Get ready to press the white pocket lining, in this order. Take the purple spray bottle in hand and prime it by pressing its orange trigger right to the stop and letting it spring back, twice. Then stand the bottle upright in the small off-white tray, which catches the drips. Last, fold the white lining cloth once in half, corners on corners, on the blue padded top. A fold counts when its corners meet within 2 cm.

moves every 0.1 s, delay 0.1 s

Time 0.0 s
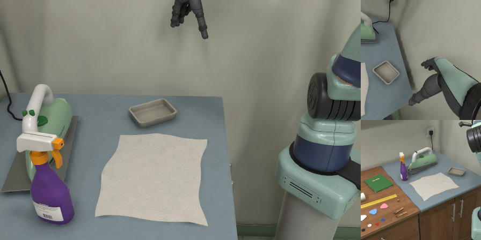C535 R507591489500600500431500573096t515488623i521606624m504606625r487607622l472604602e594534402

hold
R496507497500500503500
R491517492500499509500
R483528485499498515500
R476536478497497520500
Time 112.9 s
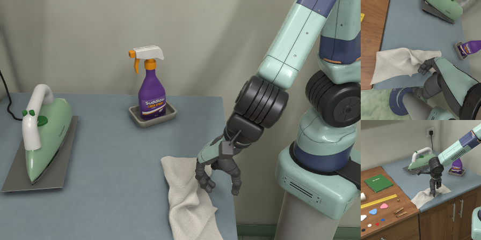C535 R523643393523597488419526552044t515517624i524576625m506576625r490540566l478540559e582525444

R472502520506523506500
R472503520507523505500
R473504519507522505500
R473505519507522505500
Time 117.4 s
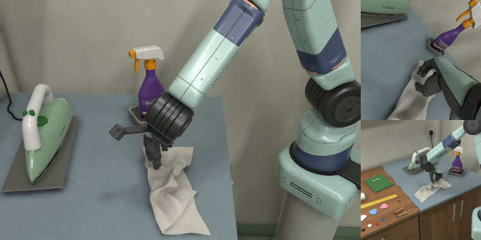C535 R486650422501600500473501596015t516535622i523565624m506564623r491541563l479540557e553535439

R536489475500491500500t498484505i501506502m500506503r499500502l500499503
R526496482i501509503m500509504l500499503
R513499491500497500500r500500502
Rr500500502
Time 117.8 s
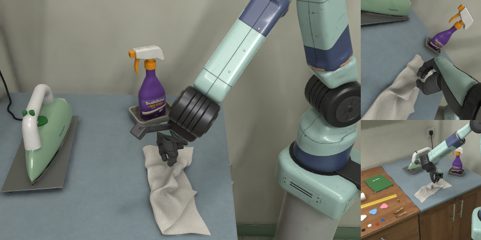C535 R496645415501600500465500594016t515534623i523564625m506564624r490540564l479539558e562531438

R501500499
hold
R503500498500499500500r500500501
R512502492500497500500
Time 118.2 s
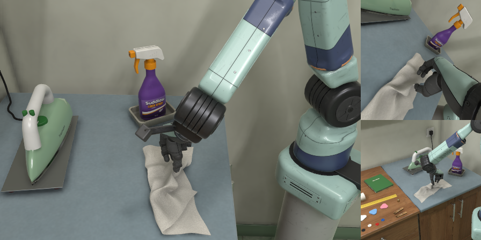C535 R497645414501600500464500593026t515526624i524567625m506567625r490540566l478539559e563530438

R522505485500494500500
R529510479500492500500
R530514478500492500500
R524518482500494500500
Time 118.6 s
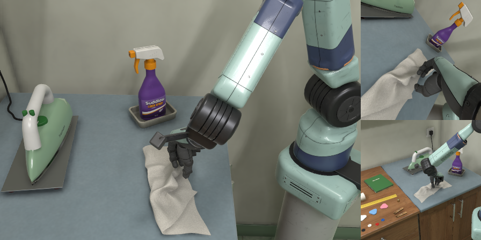C535 R505647409500600500457500590026t515526624i524567625m506567625r490540566l478539559e565530437

R516518488
R508513494
hold
hold
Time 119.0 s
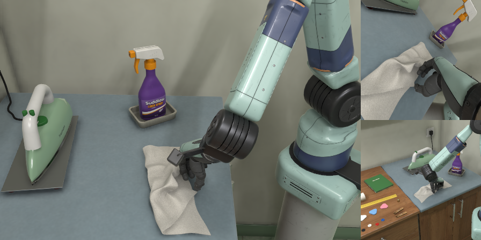C535 R509652406500600500454500589026t515526624i524567625m506567625r490540566l478539559e563531435

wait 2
R499501501
R497505502
R495509503
R496511503
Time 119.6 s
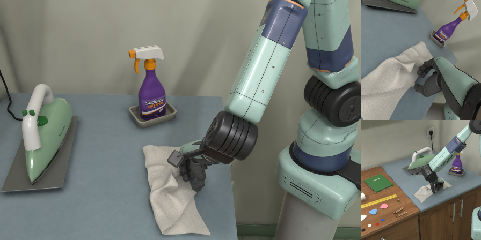C535 R508653406500600500455500589026t515526624i524567625m506567625r490540566l478539559e562531434

R498510502
R499507500
R500506500
R500504500t501501500
R500503500
hold
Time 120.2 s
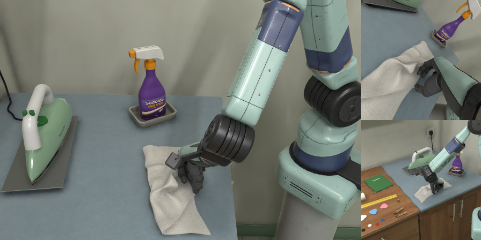C535 R508654407500600500455501589026t514526625i524566625m506567625r490540566l478539559e561532434

Rt502501501i501501501
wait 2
Rt502501500
Rt503500500i501503500m500502500
R500502500t503486500i501517500m500514500
R501501499499500499500t503471499i501531499m500522501
R501501498498500499500t504456496i500548494m500530501
R502502497t503458492i499544490m500528499
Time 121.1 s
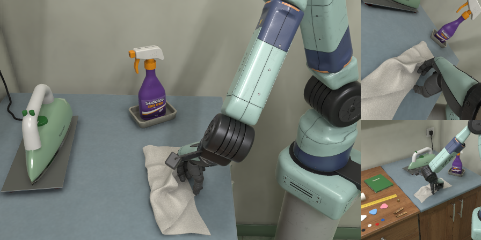C535 R508654406501600499455501589060t517509625i524585626m506583626r490540566l478539559e561531434

R502502497t499481496i498530489m500522499
R502502497t497500500i499500500m500517498
R502501497t497508503i500490505m500511498
R502501496i501488507m500507499
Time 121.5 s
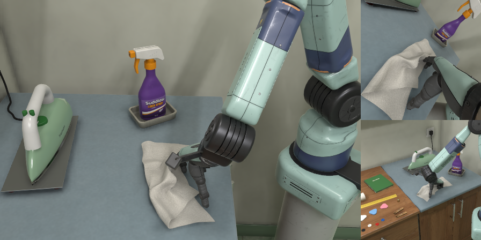C535 R508654405501600498455502589096t517481620i523621617m506607625r490540566l478539559e561532434

R502500496i501491504m500502500
R502501496m500496501
R502501496i500497501m500494501
R502503496m500495501
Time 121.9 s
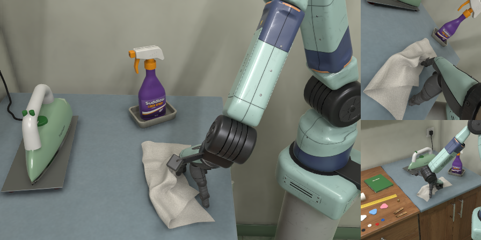C535 R509655404501600498455502589096t515487623i524606624m506612624r490540566l478539559e561532434

R502502496m500496501
R502502496m500496501
R503502495m500495501
R503502495m500495501
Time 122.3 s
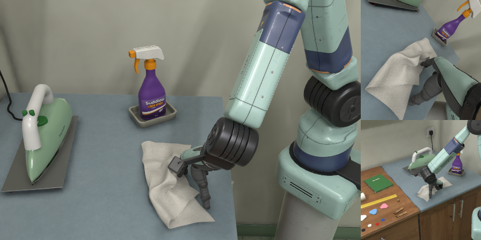C535 R509655403501600499455502589096t515487623i524605624m506609625r490540566l478539559e560532433

R503502495
R502502496m500495502
R502502496m500494502
R502502496
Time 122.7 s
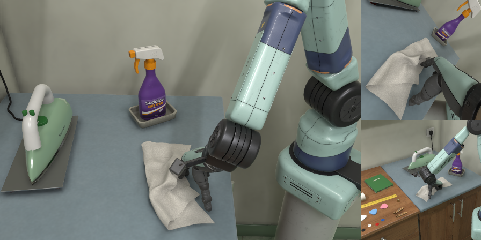C535 R510655402501600499455501589096t515487623i524605624m506609625r490540566l478539559e560532432

R503502495
R503502495m500493501
R503502495i500502499
R502502495m500493501
